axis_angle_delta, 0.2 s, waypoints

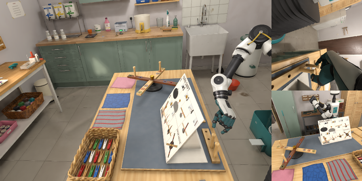R 439 -176 140, 51 25 -82, -45 89 -1, 20, tips 16 23 124, 15 71 126, 6 43 74, -10 40 66, -21 39 59. Base. Camera 802 446 770, 1 -86 -51, -99 5 -10

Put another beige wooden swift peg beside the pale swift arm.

position: -0.1 0.3 0.0; rotation: 0.50 -0.58 0.65 0.6; gripper: 2.0; thumb: 0.0 0.0 0.0; index: -0.1 0.1 -0.1; middle: 0.0 0.0 0.0; ring: 0.0 0.0 0.0; little: 0.0 0.0 0.0
base: 0.0 0.0 0.0
